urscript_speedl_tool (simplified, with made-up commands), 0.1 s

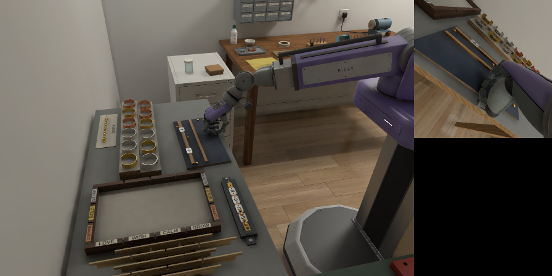R 24 647 971, 0 100 0, -97 0 -24, 0, tips 17 38 105, 19 55 104, 6 36 87, -9 31 78, -18 33 70. Base. Camera 652, -1 56 83, 100 1 0

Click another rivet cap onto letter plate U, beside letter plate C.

speedl(in_tool([0.001, 0.002, -0.006, 0.00, 0.00, 0.00]), a=5)
rq_move(255)
set_thumb([0.000, 0.000, 0.000])
set_index([0.000, 0.000, 0.000])
set_middle([0.000, -0.010, -0.016])
set_ring([0.000, -0.005, -0.015])
set_little([0.000, -0.005, -0.015])
set_base([0.000, 0.000, 0.00])
